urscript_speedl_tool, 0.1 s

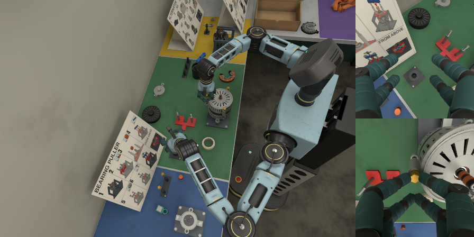R 31 1023 664, -1 100 -9, 98 -1 -22, 8, tips 18 -12 131, 19 12 131, -19 5 131, -19 -5 131. L -146 962 409, -39 74 54, 81 0 58, 47, tips 19 32 131, 19 -32 131, -19 -32 131, -19 32 131. Base. Camera 1198, -11 88 47, 99 12 0

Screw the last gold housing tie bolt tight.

speedl(in_tool([0.004, -0.036, -0.002, 0.20, 0.00, 2.18]), a=5) # right
rq_move(255) # right
set_thumb([0.000, 0.000, 0.000]) # right
set_index([0.000, 0.000, 0.000]) # right
set_middle([0.000, 0.000, 0.000]) # right
set_ring([0.000, 0.000, 0.000]) # right
speedl(in_tool([0.000, 0.000, 0.000, 0.00, 0.00, 0.00]), a=5) # left
rq_move(147) # left
set_thumb([0.000, 0.000, 0.000]) # left
set_index([0.000, 0.000, 0.000]) # left
set_middle([0.000, 0.000, 0.000]) # left
set_ring([0.000, 0.000, 0.000]) # left
set_base([0.000, 0.000, 0.00])
